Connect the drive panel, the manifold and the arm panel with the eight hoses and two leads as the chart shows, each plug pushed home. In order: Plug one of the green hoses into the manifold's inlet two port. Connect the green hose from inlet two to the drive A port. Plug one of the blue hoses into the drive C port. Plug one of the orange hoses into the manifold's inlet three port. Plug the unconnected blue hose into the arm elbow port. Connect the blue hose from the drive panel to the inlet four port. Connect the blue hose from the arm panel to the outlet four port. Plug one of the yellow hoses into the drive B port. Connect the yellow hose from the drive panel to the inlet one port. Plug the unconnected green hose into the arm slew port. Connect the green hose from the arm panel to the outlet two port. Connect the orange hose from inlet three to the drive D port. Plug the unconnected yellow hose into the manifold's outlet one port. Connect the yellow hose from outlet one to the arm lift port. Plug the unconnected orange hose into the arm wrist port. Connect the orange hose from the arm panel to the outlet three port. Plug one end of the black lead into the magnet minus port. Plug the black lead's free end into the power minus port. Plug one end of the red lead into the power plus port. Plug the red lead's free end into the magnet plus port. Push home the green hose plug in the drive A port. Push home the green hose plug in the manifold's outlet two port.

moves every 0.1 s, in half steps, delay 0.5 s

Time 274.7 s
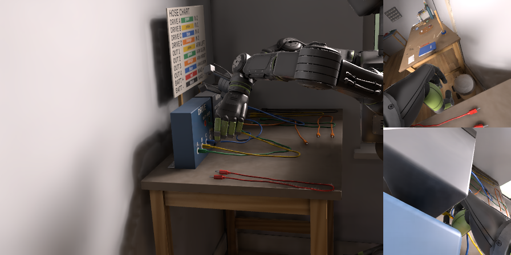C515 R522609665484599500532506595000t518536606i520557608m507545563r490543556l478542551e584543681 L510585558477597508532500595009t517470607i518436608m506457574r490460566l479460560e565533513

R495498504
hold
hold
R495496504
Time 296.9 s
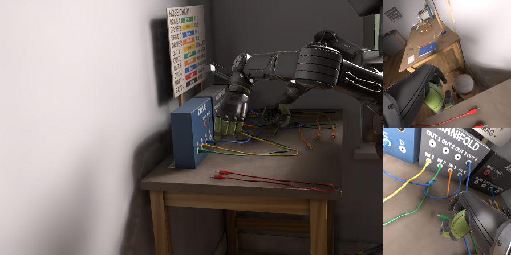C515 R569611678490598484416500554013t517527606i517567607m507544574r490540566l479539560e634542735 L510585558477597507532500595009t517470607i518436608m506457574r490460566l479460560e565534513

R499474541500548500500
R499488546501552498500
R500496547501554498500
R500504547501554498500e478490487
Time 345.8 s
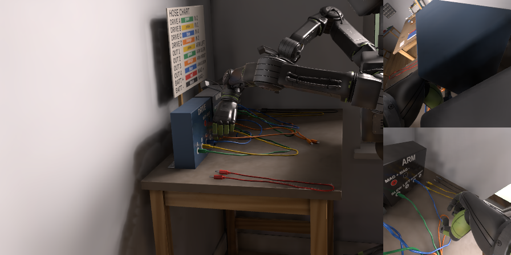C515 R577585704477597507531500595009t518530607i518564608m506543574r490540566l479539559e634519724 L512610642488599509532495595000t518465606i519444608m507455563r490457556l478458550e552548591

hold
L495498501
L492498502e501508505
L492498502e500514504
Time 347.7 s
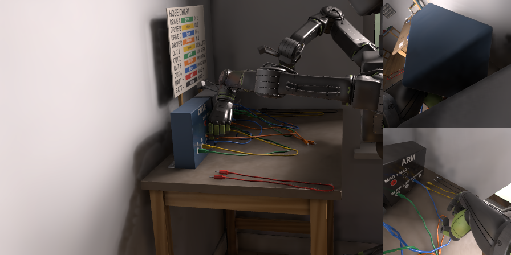C515 R577585704477597507531500595009t518530607i518564608m506543574r490540566l479539559e634519724 L509610643488599509532495595000t516465606i519444608m507455563r490457556l478458550e552554593

hold
hold
hold
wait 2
L502498497501500503500t501492496i501508495
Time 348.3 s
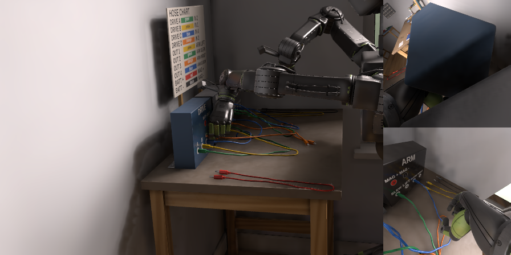C515 R577585705477597507531500595009t518530607i518564608m506543574r490540566l479539559e634519724 L510610643488599509532495595000t518465606i519445608m507455563r490457556l478458550e552554592

L502498497502500504500t499500500i500501500
Lt500502500i500498500
Lt500505501i500496500
L501498498498500499500t500507501i500492499m500501503r500501502l500501501
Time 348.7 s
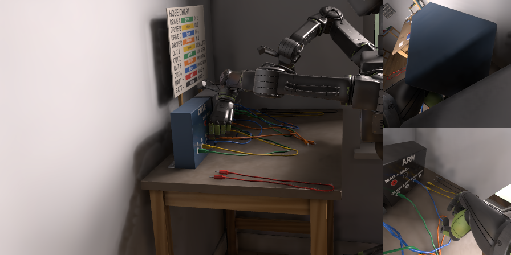C515 R577585705477597507531500595009t518530607i518564608m506543574r490540566l479539559e634519724 L510610643488599509532495594000t518465606i519445608m507455563r490457556l478458550e551554592

L501494498499500497500t499506501i499492499m500501506r500503503l501502505
L504488498t499501499i499496499r500502506l500501504
L506480494t499497499i499499500m500500506r500501504l501502504
L525474489501498503500t500497499m500500506l500501504e497474485
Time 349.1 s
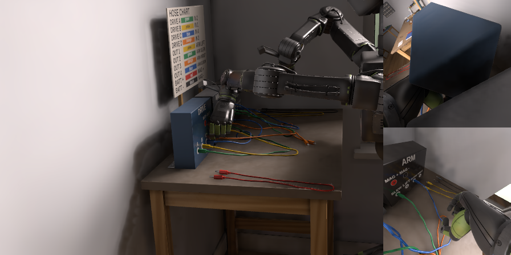C515 R577585704477597507531500595009t518530607i518564608m506543574r490540566l479539559e634519724 L510610642486599510532495594004t518467607i518443609m507455563r490457556l478458550e551554591

L544470484503498506500r500500502l501501504e496454475
L559470479504498509500r500500502e500438468
L567476477504498509500r500500502e505438473
L553484480501498505500r500500502l500500501e507454483
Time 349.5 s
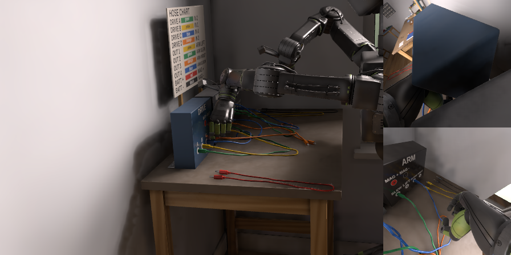C515 R577585705477597507531500595009t518530607i518564608m506543574r490540566l479539559e634519724 L510608642488599510532495594012t518473607i518435607m507457568r490460560l478460554e551553591

L531490486r500500502e507472492
L513494494r500500502
L504496498500500500500
hold
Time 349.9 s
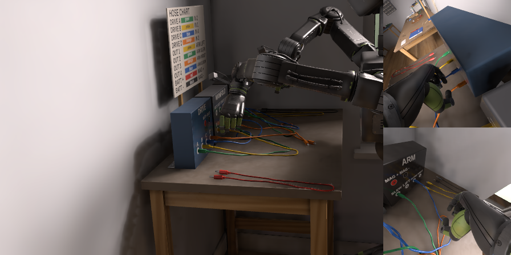C515 R577585704477597507531500595009t518530607i518564608m506543574r490540566l479539559e634519724 L520603639482598512531495595010t518470606i518435608m507457574r490459563l479461559e551544586

hold
L502498497
hold
hold
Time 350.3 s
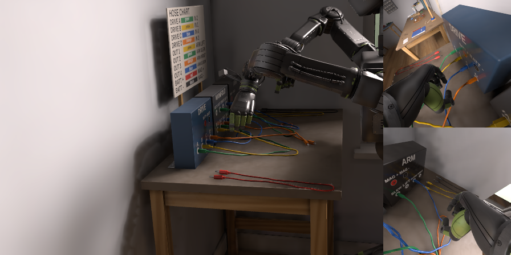C515 R577585705477597507531500595009t518530607i518564608m506543574r490540566l479539559e634519724 L526601637480597512531495595010t518470606i518435608m507457574r490460565l478461559e552537583

hold
R499500513t500497500i500503500 L499494483
R498504531502498501500 L495490465
R496510558502496501500 L491482441499500502500
R494514580502494501500 L489478419
R493516594500494500500 L488474407497500501500e503456420
R490516599502494501500 L485472400497500501500e511454418
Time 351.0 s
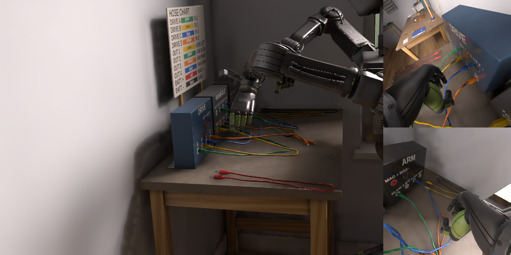C515 R577585705477597507531500595009t518530607i518564608m506543574r490540566l479539559e634519724 L526601637480597512531495595010t518470606i518435608m507457574r490460566l478461559e552537583

R491516602501494503500e543558533 L485470400e511470411
R492518600501494503500e541570533 L486474399497500501500
R490518599502494501500e533564527 L483472399
R492522593502494501500e528554519 L485474400496498502500
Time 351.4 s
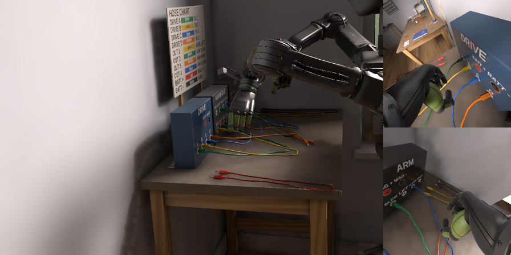C515 R576588719477597507528500596013t518527607i518567608m506543574r490540566l479539559e640524730 L524597623479597511531496595010t518470606i518435608m507457574r490460566l478461559e550534572

R494530578503494502500e520548514 L485474403
R495540560503496502500e513538510 L487476411497500501500
R495546544 L491482432
R498546531501498503500 L493488456
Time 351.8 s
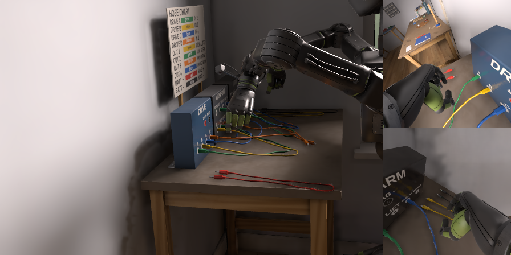C515 R573592741476597505523501597013t518527607i518567608m506543574r490540566l479539559e650536737 L520592601478597510532497595010t518470606i518435608m507457574r490460566l478461559e553526552

R498538522 L497492477
R500524512
R501510505 L501498498499500502500
hold
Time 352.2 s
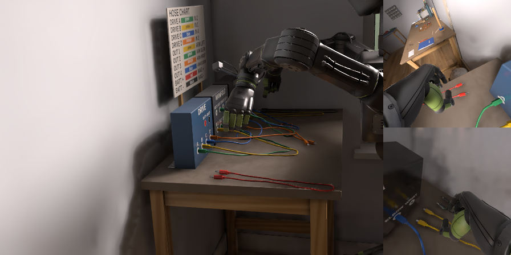C515 R572600757476597505520500598013t518527607i518567608m506543574r490540566l479539559e654546740 L517587582477597508531499595010t518470606i518435608m507457574r490460566l478461559e558525533

hold
hold
hold
R487508499
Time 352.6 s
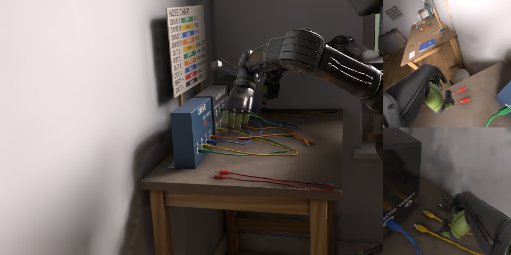C515 R571607762475597505519500598013t518527607i518567608m506543574r490540566l479539559e654550741 L516585578477597508531500595010t518470606i518435608m507457574r490460566l478461559e560526528

R472518500500502500500
R460530502501504498500
R454536503500506500500
R466536503
R484530500502502501500
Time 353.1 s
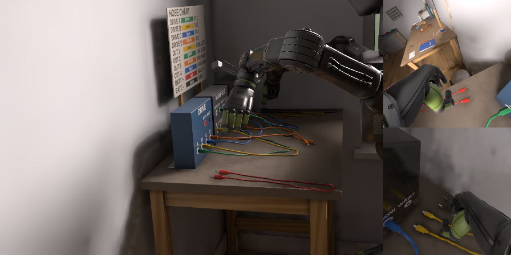C515 R571608762474597505519500598013t518527607i518567608m506543574r490540566l479539559e654550741 L516585578477597508531500595010t518470606i518435608m507457574r490460566l478461559e560526528

R497522498
R501514498
R503512499
Rt499500500 L500500500
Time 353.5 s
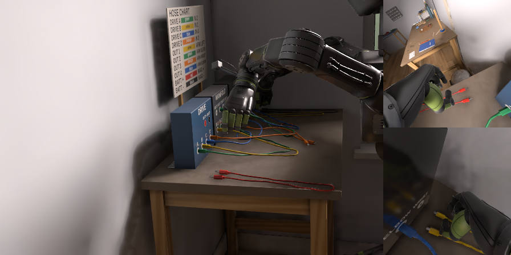C515 R562615763475597505522500598013t518527607i518567608m506543574r490540566l479539559e644550739 L516586578477597508531500595010t518470606i518435608m507457574r490460566l478461559e560526528

hold
hold
R503506499t499505500i500495500
R503502499t500505500
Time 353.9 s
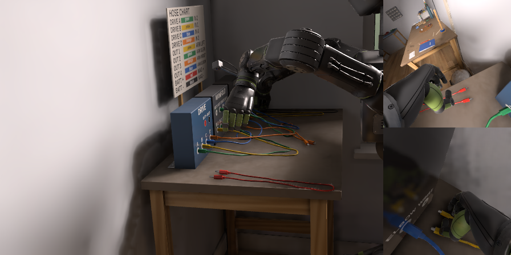C515 R560619763474596506523500597013t518527606i518567608m506543574r490540566l479539559e640551739 L517585577477597508531500595010t518470606i518435608m507457574r490460566l478461559e560526528

Ri501495500
R503502499i501494499
hold
Rt500502500i500495500
Rt499502500i500495500
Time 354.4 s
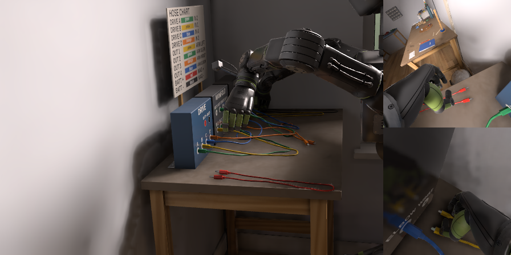C515 R560619763474596505523501597012t518528606i518566608m506543574r490540566l479539559e641551739 L517585577477597508531500595010t518470606i518435608m507457574r490460566l478461559e560526528

Rt499503500i500495500
Rt500499500i500499499
Rt500505497i501494496m500500499r500500499l500500499
Rt501511494i502489493m501500497r500500497l501500497
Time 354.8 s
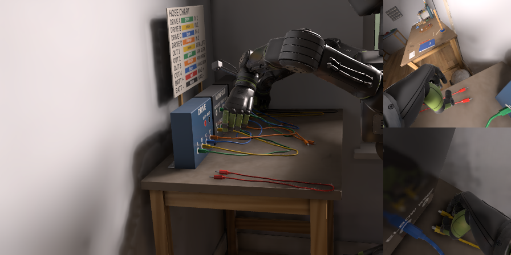C515 R560619763475597506523500597004t518532606i519559608m506543574r490540566l479539559e640551739 L516586578477597508531500595010t518470606i518435608m507457574r490460566l478461559e560526528

Rt502515491i503486491
Rm500500497r500500497
Rt501517490i503485491m500500497r500500497l501500498
Rm500500497l500500498
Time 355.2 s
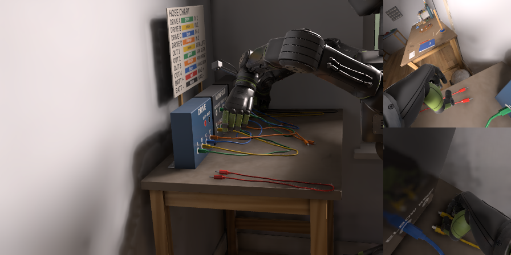C515 R560619763475597506523500597002t518533607i518557609m506543574r490540566l479539559e640551739 L516585578477597508531500595010t518470606i518435608m507457574r490460566l478461559e560526528

Rm500500497r500500497l500500498
Rm500500497r500500497l500500498
R505498499
R511498497m500500497r500501498l500501498
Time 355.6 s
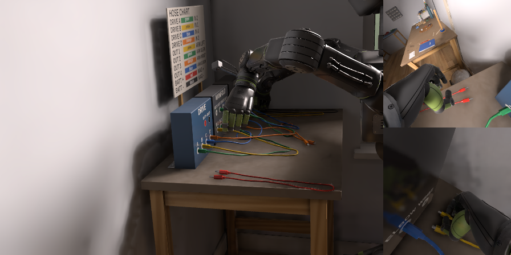C515 R561619763475597506523500597002t518533607i519557608m507543571r490540563l479539557e640551739 L516585578477597508531500595010t518470606i518435608m507457574r490460566l478461559e560526528

R522498494
R528498491
R530498492t502517489m500501498r499501499l500501499
R528498491
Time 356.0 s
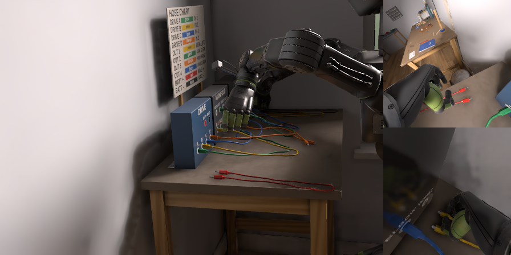C515 R561619763475597506523500597001t518533607i519556608m506543567r490540560l479539554e640551739 L516585578477597508531500595010t518470606i518435608m507457574r490460566l478461559e560526528

R523498493
R515498495m500501500r500501499l500501499
R508498498
hold
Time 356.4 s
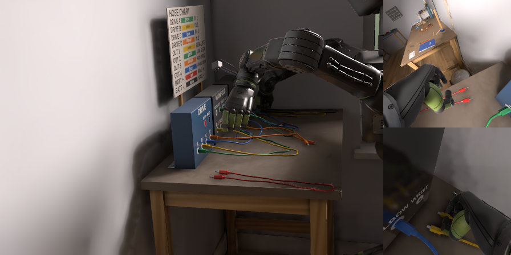C515 R564619762475597506523500597001t517533607i519556608m507543564r490540558l479540552e644552740 L516585578477597508531500595010t518470606i518435608m507457574r490460566l478461559e560526528

Ri502486492r500502499
hold
hold
R501498498499500497500t501509495i501492496r500499500
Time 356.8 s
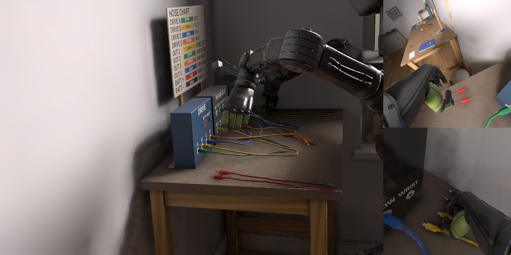C515 R569619761475597506523500597002t517533607i519556608m507545563r490541557l478541552e649552741 L517585578477597508531500595010t518470606i518435608m507457574r490460566l478461559e560526528

Rt500499500i500500499
R501500498t500497500i500502499
R501504498501500503500t500495500i500504499
R501504498t500495500i500505500
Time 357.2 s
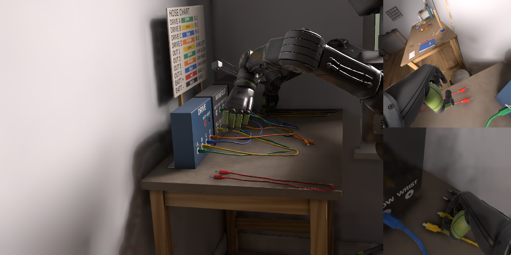C515 R569619761475597506523500597002t517534607i519556608m506545563r490543556l478542551e649552741 L516586578477597508531500595010t518470606i518435608m507457574r490460566l478461559e560526528

R501504498t500499500i499505501m500499504r500499503l500499501
R501502498t500501500m500498507r500499504l501498505
Rt500503499m500498508r500498508l500499504
Rm500500505r500499506l500499503
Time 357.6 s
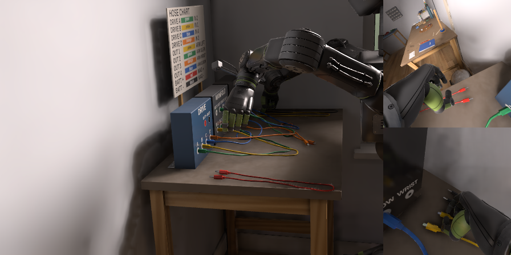C515 R569619761476597506523500597003t517533607i519557607m506545563r490542556l478542551e648552741 L516585578477597508531500595010t518470606i518435608m507457574r490460566l478461559e560526528

Rl500500502
hold
Rt500505500i500494500m500500503r500500502l501499504
hold
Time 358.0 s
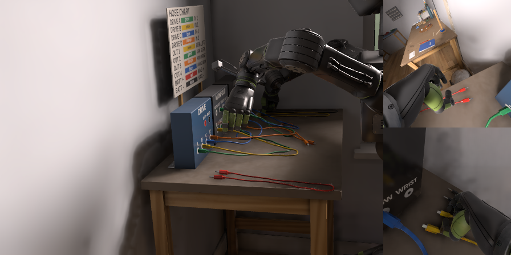C515 R569620761475597506523500597009t517529607i518563608m507544567r490541558l478541552e649553741 L517585578477597508531500595010t518470606i518435608m507457574r490460566l478461559e560526528

Ri500494499
Rt500501500i500499499
Rt500503498i501494497m500500499r500500499l500500499
Rt501510495i502489494m500500497r500500497l500500498
